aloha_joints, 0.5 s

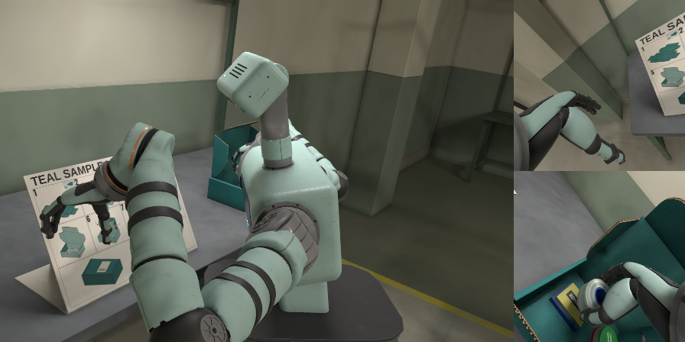R joints -48 28 85 115 117 -95 10, 68 -627 898, 0 -1 -100, 88 -47 0, 49, tips 13 10 105, 18 71 105, 3 72 105. L joints 64 78 -6 134 122 -118 102, 439 220 1052, 5 -15 -99, -99 10 -6, 75, tips 13 5 104, 18 -83 106, 3 -83 106. Torso joints 153. Base. Camera 284 960 1441, -15 -93 -32, -98 12 14
[1.119, 1.357, -0.113, 2.347, 2.133, -2.059, 1.784, 0.93, 0.013, 0.005, 0.104, 0.018, -0.083, 0.106, 0.003, -0.083, 0.106, -0.836, 0.485, 1.487, 2.003, 2.036, -1.665, 0.175, 0.61, 0.013, 0.010, 0.105, 0.018, 0.071, 0.105, 0.003, 0.072, 0.105, 0.153, 0.000, 0.000, 0.000]

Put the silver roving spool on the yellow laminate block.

[1.106, 1.351, -0.111, 2.349, 2.124, -2.058, 1.781, 0.93, 0.012, 0.004, 0.104, 0.018, -0.083, 0.106, 0.003, -0.083, 0.106, -0.698, 0.420, 1.382, 1.972, 1.869, -1.631, 0.086, 0.43, 0.015, 0.039, 0.098, 0.017, 0.052, 0.103, 0.004, 0.061, 0.103, 0.155, 0.000, 0.000, 0.000]
